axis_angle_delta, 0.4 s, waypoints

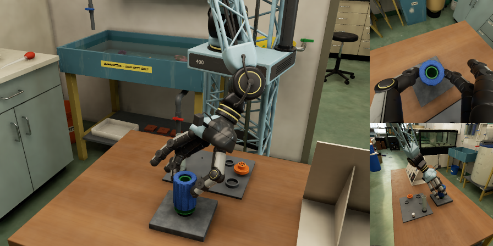R 745 264 973, 64 -20 -74, -27 -96 3, 51, tips 0 -38 175, 30 94 176, 0 36 177, -30 94 176. Camera 1315 644 1477, -74 -50 -45, -56 83 0

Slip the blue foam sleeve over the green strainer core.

position: 0.0 0.0 -1.2; rotation: 0.44 -0.74 -0.50 0.7; gripper: 3.6; thumb: 0.0 2.6 -0.8; index: 0.0 0.0 0.0; middle: 0.0 -3.9 -1.4; ring: 0.0 0.0 0.0
